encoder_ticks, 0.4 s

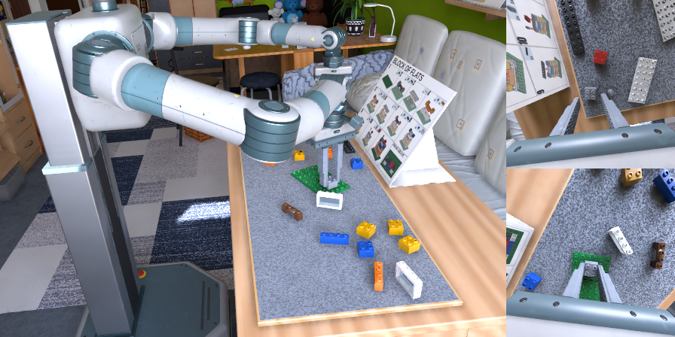R joints 76 37 -86 99 -102 88 -51, 612 -190 41, 0 0 -100, -92 -39 0, 30. L joints 80 33 -83 74 -99 89 -55, 725 259 72, 0 0 -100, -100 8 0, 52. Torso joints 712. Base. Camera 359 -1202 630, 4 88 -47, 100 -8 -6
2916,2470,1071,3178,892,3045,1466,30,2957,2428,1104,2885,924,3059,1423,52,712,0,0,2048

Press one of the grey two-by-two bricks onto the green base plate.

2905,2467,1066,3169,883,3036,1462,0,2957,2426,1104,2879,924,3059,1420,52,711,0,0,2048
